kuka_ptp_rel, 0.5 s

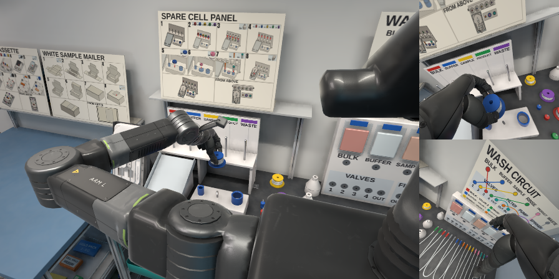R joints 109 44 -58 97 -101 110 -132, 449 -227 1345, 0 0 -100, 100 0 0, 96, tips 15 -12 123, 21 106 124, 4 106 125, -13 107 122, -28 104 102. L joints 75 81 -78 113 64 -47 59, 482 349 1046, 14 -31 -94, -97 -21 -8, 36, tips 15 -19 124, 25 -70 125, 7 -70 125, -10 -42 56, -22 -41 52. Torso joints 363. Base. Camera -209 125 1567, 80 28 -53, 32 -95 -2

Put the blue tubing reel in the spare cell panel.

L: PTP_REL {A1 2.96, A2 -4.88, A3 3.58, A4 -12.68, A5 -4.82, A6 -10.60, A7 9.28}
L: GRIP(21.5)
